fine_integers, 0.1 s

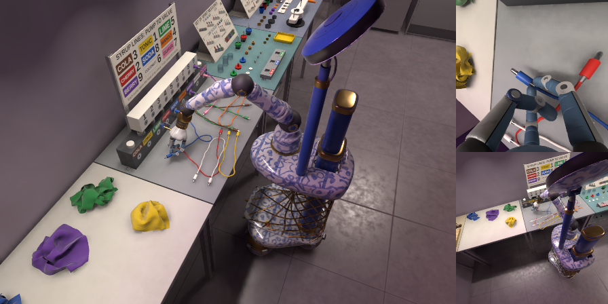R 578 285 903, 19 50 -84, -30 -79 -54, 18, tips 0 28 100, 10 5 146, -10 5 146. Base. Camera -143 1226 2169, 27 -62 -74, -92 -39 -1
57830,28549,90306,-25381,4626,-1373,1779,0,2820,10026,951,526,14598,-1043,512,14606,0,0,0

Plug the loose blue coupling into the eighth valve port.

55915,27604,94988,-25310,5268,-1553,239,0,2811,10033,133,380,14222,-221,505,14267,-2,3,-1
